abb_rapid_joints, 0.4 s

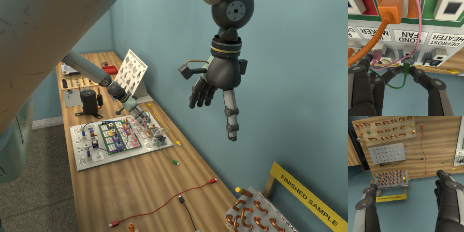R joints 141 20 -127 94 -72 46 65, 541 -147 521, 0 0 -100, 0 100 0, 126, tips 0 -75 145, 23 74 147, 0 74 147, -23 74 147. L joints 52 73 -98 68 -7 8 4, 560 613 71, 61 -5 -79, -1 100 -7, 9, tips 0 15 144, 23 -78 145, 0 -12 146, -23 -77 145. Torso joints 926. Base. Camera 262 -539 807, 34 78 -53, 92 -38 5
T_ROB_R: MoveAbsJ [140.9,20.1,-127.3,93.7,-71.8,45.7,65.2], vmax, fine, tool0;
T_ROB_R: g_MoveTo 126.1;
T_ROB_R: Set_thumb [0.0,-75.3,145.1];
T_ROB_R: Set_index [23.0,73.6,146.7];
T_ROB_R: Set_middle [0.0,73.6,146.7];
T_ROB_R: Set_ring [-23.0,73.6,146.7];
T_ROB_L: MoveAbsJ [52.0,72.7,-98.1,67.5,-6.7,8.4,4.5], vmax, fine, tool0;
T_ROB_L: g_MoveTo 9.3;
T_ROB_L: Set_thumb [0.0,15.0,143.6];
T_ROB_L: Set_index [23.0,-77.9,145.0];
T_ROB_L: Set_middle [0.0,-12.0,146.3];
T_ROB_L: Set_ring [-23.0,-77.3,145.0];
Set_torso [926.2];
Set_base [0.0,0.0,0.0];

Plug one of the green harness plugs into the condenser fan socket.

T_ROB_R: MoveAbsJ [140.9,20.1,-127.3,93.6,-71.8,45.7,65.1], vmax, fine, tool0;
T_ROB_L: MoveAbsJ [50.5,73.3,-98.2,68.3,-5.0,7.9,4.6], vmax, fine, tool0;
T_ROB_L: g_MoveTo 0.0;
T_ROB_L: Set_thumb [0.0,-4.9,134.6];
T_ROB_L: Set_index [23.0,-77.7,145.1];
T_ROB_L: Set_middle [0.0,20.1,127.3];
Set_base [-0.1,0.0,0.0];
